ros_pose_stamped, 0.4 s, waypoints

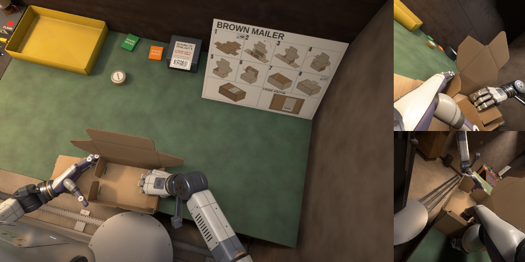R 295 -144 907, 0 4 -100, -6 100 4, 42, tips 16 27 125, 21 84 126, 5 84 125, -16 84 119, -28 85 109. L 277 54 934, 2 -100 -7, -100 -2 -2, 96, tips 32 31 114, 25 -132 109, 4 -145 109, -16 -138 104, -34 -122 87. Base. Camera 208 -292 1871, 32 7 -94, 25 -97 1
right_pose: {position: {x: 0.2949, y: -0.1438, z: 0.9073}, orientation: {x: 0.033, y: -0.999, z: -0.019, w: 0.001}}
right_gripper: {position: 0.0420}
right_thumb: {thumb_x: 0.0161, thumb_y: 0.0267, thumb_z: 0.1250}
right_index: {index_x: 0.0212, index_y: 0.0836, index_z: 0.1255}
right_middle: {middle_x: 0.0046, middle_y: 0.0837, middle_z: 0.1250}
right_ring: {ring_x: -0.0163, ring_y: 0.0840, ring_z: 0.1192}
right_little: {little_x: -0.0279, little_y: 0.0850, little_z: 0.1094}
left_pose: {position: {x: 0.2767, y: 0.0537, z: 0.9339}, orientation: {x: 0.518, y: -0.516, z: 0.491, w: 0.473}}
left_gripper: {position: 0.0960}
left_thumb: {thumb_x: 0.0319, thumb_y: 0.0309, thumb_z: 0.1139}
left_index: {index_x: 0.0248, index_y: -0.1321, index_z: 0.1087}
left_middle: {middle_x: 0.0040, middle_y: -0.1452, middle_z: 0.1093}
left_ring: {ring_x: -0.0162, ring_y: -0.1383, ring_z: 0.1044}
left_little: {little_x: -0.0345, little_y: -0.1218, little_z: 0.0874}
base: {forward: 0.0000, left: 0.0000, turn_left: 0.000}

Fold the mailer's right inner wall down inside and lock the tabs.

right_pose: {position: {x: 0.2949, y: -0.1440, z: 0.9067}, orientation: {x: 0.031, y: -0.999, z: -0.019, w: 0.003}}
right_gripper: {position: 0.0262}
right_thumb: {thumb_x: 0.0172, thumb_y: 0.0335, thumb_z: 0.1221}
right_index: {index_x: 0.0213, index_y: 0.0791, index_z: 0.1250}
right_middle: {middle_x: 0.0046, middle_y: 0.0817, middle_z: 0.1255}
right_ring: {ring_x: -0.0165, ring_y: 0.0838, ring_z: 0.1193}
right_little: {little_x: -0.0276, little_y: 0.0852, little_z: 0.1093}
left_pose: {position: {x: 0.2808, y: 0.0421, z: 0.9298}, orientation: {x: 0.529, y: -0.496, z: 0.501, w: 0.472}}
left_thumb: {thumb_x: 0.0319, thumb_y: 0.0334, thumb_z: 0.1116}
left_index: {index_x: 0.0266, index_y: -0.1433, index_z: 0.0968}
left_middle: {middle_x: 0.0039, middle_y: -0.1452, middle_z: 0.1093}
left_ring: {ring_x: -0.0161, ring_y: -0.1383, ring_z: 0.1043}
left_little: {little_x: -0.0321, little_y: -0.1282, little_z: 0.0782}
base: {forward: 0.0000, left: -0.0001, turn_left: 0.000}
